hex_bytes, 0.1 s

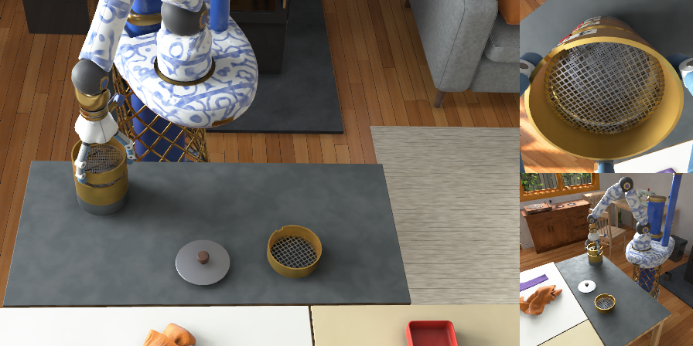R -276 1304 1157, -1 100 0, 54 0 -84, 118, tips 0 -69 148, 57 32 147, -59 33 147. Base. Camera 1441, 5 75 66, 100 -7 0

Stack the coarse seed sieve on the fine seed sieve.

7FA7FE8197ED8077FF44B800800800800800800800800800800800800
